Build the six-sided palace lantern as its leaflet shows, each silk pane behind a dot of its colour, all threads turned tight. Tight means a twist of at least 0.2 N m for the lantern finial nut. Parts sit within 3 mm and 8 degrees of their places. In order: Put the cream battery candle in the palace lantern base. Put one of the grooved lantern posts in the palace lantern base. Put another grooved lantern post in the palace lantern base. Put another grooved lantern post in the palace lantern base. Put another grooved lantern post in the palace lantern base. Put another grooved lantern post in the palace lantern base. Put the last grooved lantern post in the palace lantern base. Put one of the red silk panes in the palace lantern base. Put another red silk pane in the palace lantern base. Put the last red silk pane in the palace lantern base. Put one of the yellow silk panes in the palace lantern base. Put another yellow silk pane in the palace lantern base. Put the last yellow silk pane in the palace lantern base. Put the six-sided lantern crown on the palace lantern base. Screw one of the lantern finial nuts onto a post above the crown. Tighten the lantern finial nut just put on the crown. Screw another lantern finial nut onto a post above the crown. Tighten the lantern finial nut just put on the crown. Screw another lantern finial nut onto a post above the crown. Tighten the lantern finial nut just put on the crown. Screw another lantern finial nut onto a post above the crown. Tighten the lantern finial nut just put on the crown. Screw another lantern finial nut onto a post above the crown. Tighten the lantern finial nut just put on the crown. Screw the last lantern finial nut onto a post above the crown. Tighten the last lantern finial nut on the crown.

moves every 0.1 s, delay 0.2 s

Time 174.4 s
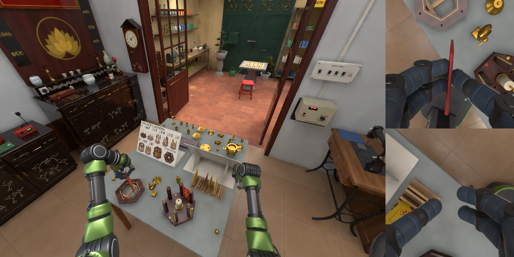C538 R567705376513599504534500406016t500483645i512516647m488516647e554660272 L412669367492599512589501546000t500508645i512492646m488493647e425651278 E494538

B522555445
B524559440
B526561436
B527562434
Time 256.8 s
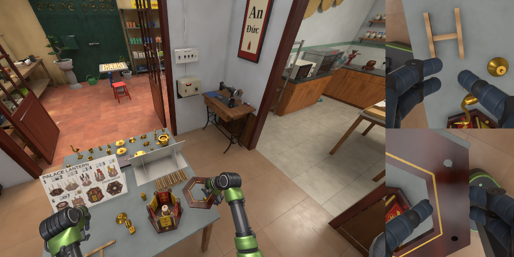C538 R527701352500600500583500444034t500475645i512526646m488525646e553664258 L383693309489599490475507597016t500517645i512484647m488484647e445664234 E494538

B494526500
B496517500
B499507500
hold
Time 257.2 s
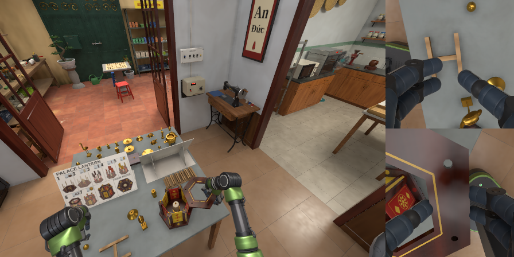C538 R527701352500600500583500443034t500475645i512526646m488525646e553664258 L383693309489599490475507597016t500517645i512484647m488484647e445664234 E494538

hold
hold
hold
hold
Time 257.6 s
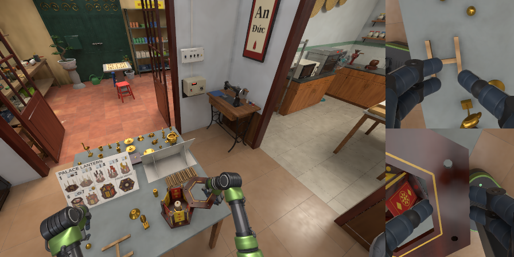C539 R526701351500600500582500443034t500475645i512526646m488525646e552663258 L382693309489599490475507597016t500517645i512484647m488484647e443664233 E494538

hold
hold
hold
hold
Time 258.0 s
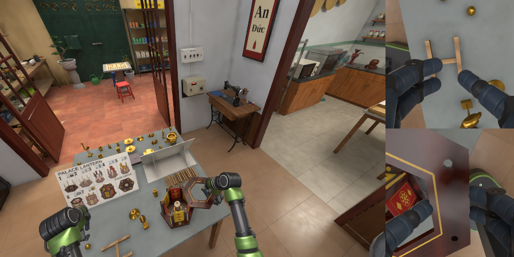C538 R526701351500600500583500444034t500475645i512526646m488525646e553664258 L382693309489599490475507597016t500517645i512484647m488484647e444664233 E494538

R493500505500497500500
R482501511500495500500
R467503519500491500500
R458505526501488501500
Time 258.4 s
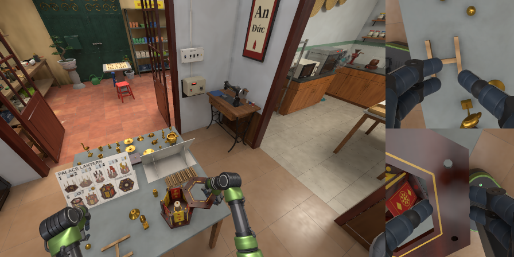C538 R525701352500600500583500444034t500475645i512526646m488525646e552663258 L382693309489599490475507597016t500517645i512484647m488484647e444664233 E494538

R450506531501485501500
R447507533501485501500
R450510531501486500500
R457514526501488501500
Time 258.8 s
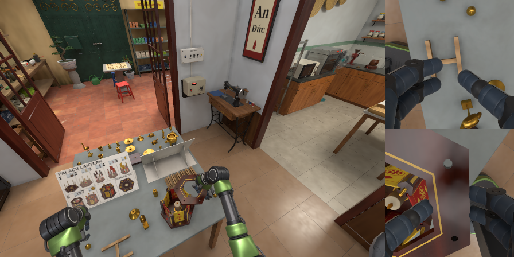C538 R510703362500600500591500458034t500475645i512526646m488525646e546660274 L382693309489599490475507597016t500517645i512484647m488484647e444664233 E494538

R472517517501492501500
R486518508501496501500
R496513502
hold
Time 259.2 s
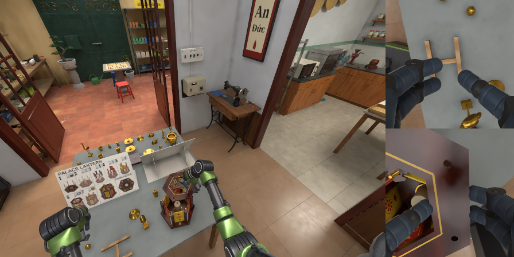C539 R497708370501600500595499469034t500475645i512525646m488525646e541656282 L382693309489599490475507597016t500517645i512484647m488484647e444664233 E494538

hold
hold
hold
hold
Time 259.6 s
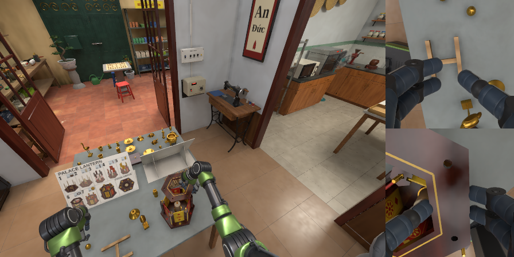C538 R495711371500600501596500470034t500475645i512525646m488525646e541655283 L382693309489599490475507597016t500517645i512484647m488484647e444664233 E494538

hold
R501499498
R502499498
hold
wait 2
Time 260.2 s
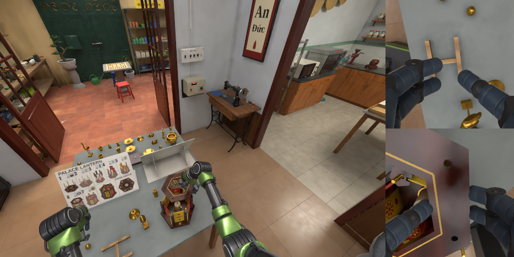C538 R496711371500600501596500470034t500475645i512525646m488525646e541655283 L382693309489599490475507597016t500517645i512484647m488484647e444664233 E494538

R499499489
R498500478
R496501467501499501500
R496502463
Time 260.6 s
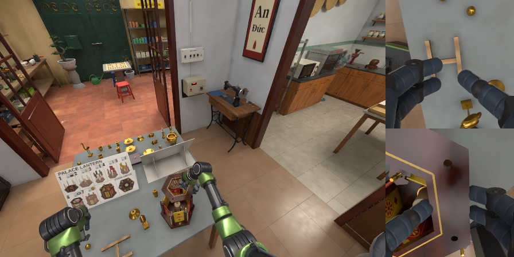C539 R495712367500600501596500470034t500475645i512525646m488525646e541656280 L382693309489599490475507597016t500517645i512484647m488484647e444664233 E494538

R496504467
R497506475
R498505487500500501500
hold
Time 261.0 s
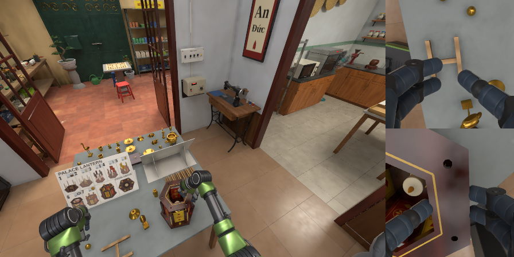C538 R494713357500600502596501471034t500475645i512525646m488525646e544660271 L382693309489599490475507597016t500517645i512484647m488484647e444664234 E494538

hold
hold
R501499498
hold
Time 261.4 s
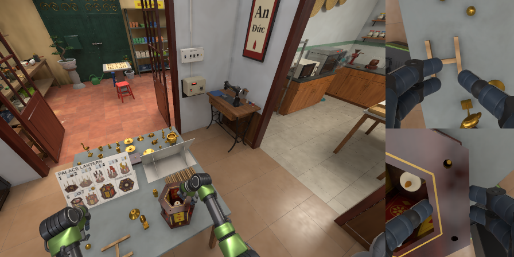C538 R493714356499600502596501471034t500475645i512525646m488525646e544660270 L382693309489599490475507597016t500517645i512484647m488484647e444664233 E494538

hold
hold
R501499499
hold
R501499498
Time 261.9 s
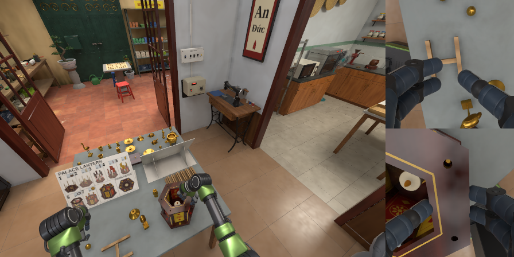C538 R493714355499600501596501471034t500475645i512525646m488525646e544661270 L382693309489599490475507597016t500517645i512484647m488484647e444664233 E494538

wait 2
R501499499
R501500500
R501502500
R501504500
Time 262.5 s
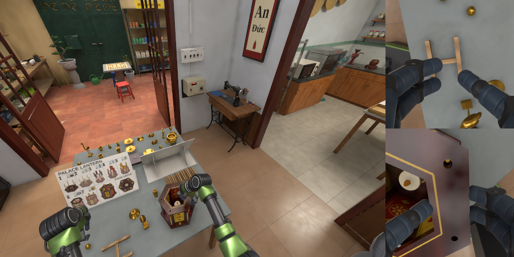C538 R493714355499600502596501471034t500475645i512525646m488525646e544661269 L382693309489599490475507597016t500517645i512484647m488484647e444664233 E494538

R501505500
R501506500
R501506499
R501506499
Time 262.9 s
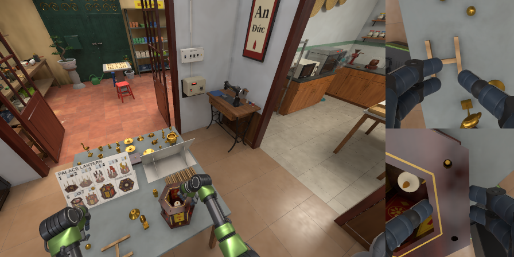C538 R494716356499600501596501471034t500475645i512525646m488525646e544660270 L382693309489599490475507597016t500517645i512484647m488484647e444664233 E494538

R500505499
R500505499
R500505499
R501506499
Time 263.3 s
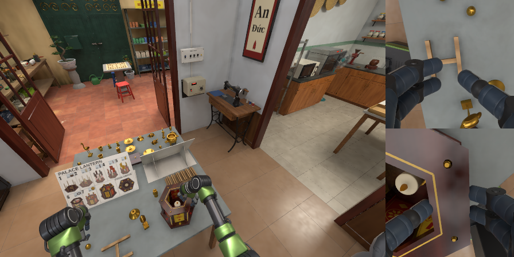C538 R494718356499600501596501471034t500475645i512525646m488525646e544660270 L382693309489599490475507597016t500517645i512484647m488484647e444664233 E494538

R501506499
R501504499
hold
hold
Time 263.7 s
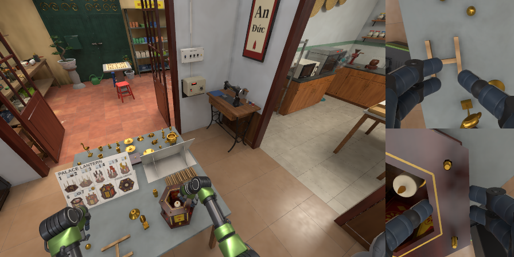C538 R494720356499600501596501471034t500475645i512525646m488525646e544660270 L382693309489599490475507597016t500517645i512484647m488484647e444664233 E494538

Rt500517495i500484495m500485496 L493509500501499499500t500504500i500496500m500496500
Rt500506499i500494499m500495499 L483520501502498498500t500511500i500489500m500489500
Rt500499500i500501500m500501500 L470534502503497497500
R500497499t500498500i500502500m500502500 L461544503504496496500
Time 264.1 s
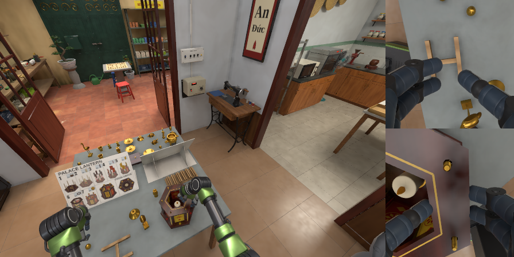C538 R493721356499600502596501471034t500474645i512525646m488525646e544660270 L382694309489599490475507597018t500518645i512483647m488483647e444664233 E494538

R500491499t500498500i500503500m500503500 L455551503505495495500
R500482499t500497500i500504500m500504500 L454555503506495495500
R501472499t500493500i500507500m500507500 L459554502506495496500
R501467499 L467552502505496497500
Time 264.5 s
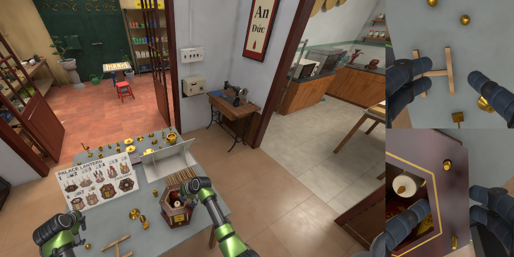C538 R493719356499600502596501471040t500471645i512528647m488528646e544661270 L368711311496600495470504595038t500528645i512473647m488473647e437664239 E494538

R502468499 L478548501503497499500
R502474499t500498500 L487544500502498500500
R502484499 L495540499
L499536499
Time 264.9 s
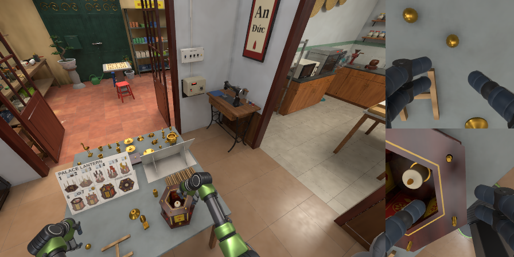C538 R494710356499600502596502471052t500465645i512534646m488534646e544661270 L357727312500600499466501594038t500528645i512473647m488473647e432663243 E494538

L501532499
L501526500
L501516500
L501507499
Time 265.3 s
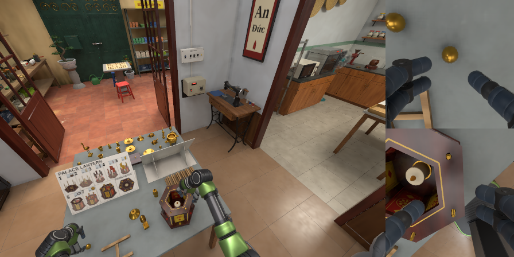C538 R494706356499600502596501471053t500464645i512535646m488534646e544660270 L356741312500600500465500594038t500528645i512473647m488473647e428662245 E494538

hold
R501499499
hold
hold
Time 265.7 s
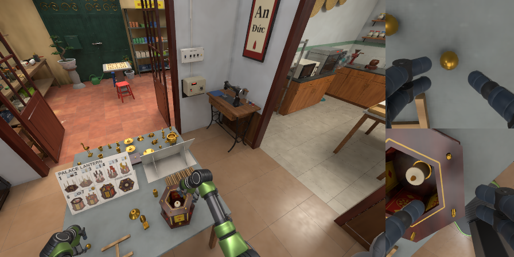C538 R494706355499600502596501471053t500464645i512535646m488534646e544660270 L356745312500600500465500594038t500528645i512473647m488473647e428662245 E494538

hold
R501499500
hold
R501499500
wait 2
L501507500
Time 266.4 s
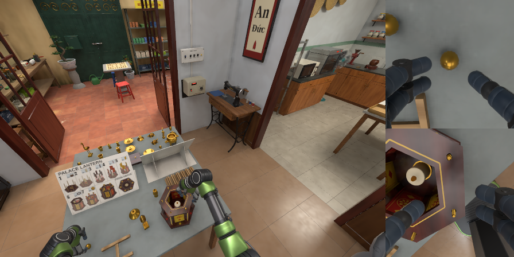C538 R494706356499600502596501471053t500464645i512535646m488534646e544660270 L356745312500600500465500594038t500528645i512473647m488473647e428662245 E494538

L501515501
L501521501
L501522500500500500500
L501521499
L501518499
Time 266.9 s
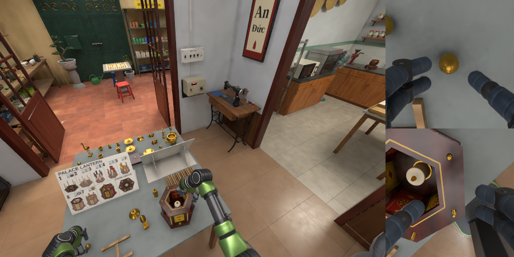C538 R494706356499600502596501471053t500464645i512535646m488534646e544660270 L356749312500600500465500594038t500528645i512473647m488473647e426661247 E494538

L501511499
hold
hold
hold
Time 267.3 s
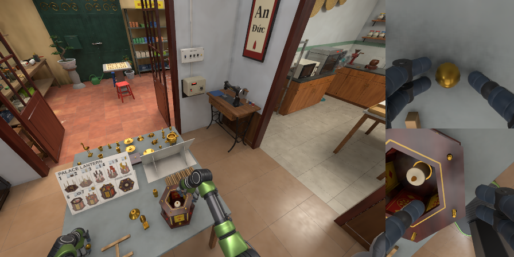C538 R494706356499600502596501471053t500464645i512535646m488534646e544660270 L356756312500600500465500594038t500528645i512473647m488473647e423660249 E494538

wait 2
Lt500495500i500505500m500505500
hold
Lt500495500i500505500m500505500
Lt500495500i500505500m500505500
